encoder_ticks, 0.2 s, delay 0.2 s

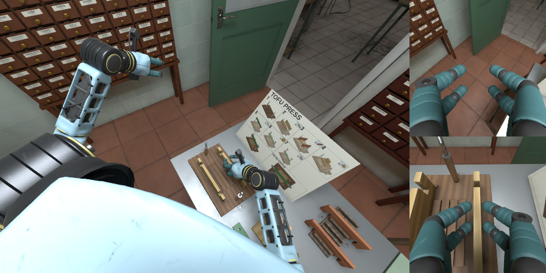R joints -4 -1 -30 92 22 -51 51, 418 67 88, 36 59 -72, 86 -51 1, 15, tips 19 -16 131, 19 15 131, -19 16 131, -19 -16 131. L joints -10 44 31 127 43 -76 103, 491 451 399, 78 11 -61, 14 -99 0, 34, tips 19 25 131, 19 -25 131, -19 -25 131, -19 25 131. Torso joints 869. Base. Head 28 58. Camera 113 35 755, 47 25 -85, 47 -88 0
1997,2033,1711,3094,2298,1463,2626,15,19,-16,131,19,15,131,-19,16,131,-19,-16,131,1934,2546,2405,3491,2540,1188,3223,34,19,25,131,19,-25,131,-19,-25,131,-19,25,131,869,0,0,2048,2370,2704

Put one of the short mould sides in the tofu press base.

1969,2075,1736,3280,2289,1304,2673,19,19,-17,131,19,17,131,-19,18,131,-19,-17,131,1934,2546,2405,3492,2540,1187,3224,34,19,25,131,19,-26,131,-19,-26,131,-19,26,131,869,0,0,2048,2370,2704
